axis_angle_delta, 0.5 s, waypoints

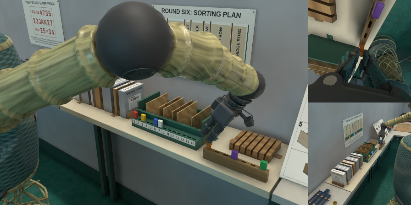R 736 -242 99, -26 43 -87, -86 -51 1, 11. Base. Camera 294 -976 585, 30 87 -40, 94 -33 -3

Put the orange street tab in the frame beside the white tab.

position: -4.8 11.2 1.3; rotation: -0.94 -0.35 -0.07 0.1; gripper: 0.0
base: 0.0 0.0 0.0
